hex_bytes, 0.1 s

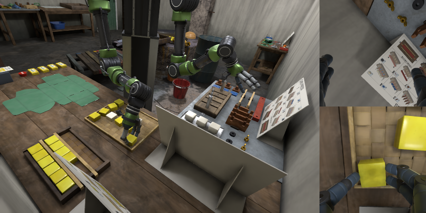R -76 576 526, 0 100 1, 47 -1 88, 42, tips 0 -30 146, 12 29 147, -12 29 147. L 480 336 681, 60 56 -57, 19 59 79, 126, tips 0 75 145, 12 -74 147, -12 -74 147. Base. Camera 622, 6 58 81, 99 -11 0

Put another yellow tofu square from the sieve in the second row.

800800800800800800CB3800800800800800800800800800800800800800800800000800800800800800800800800800800800800
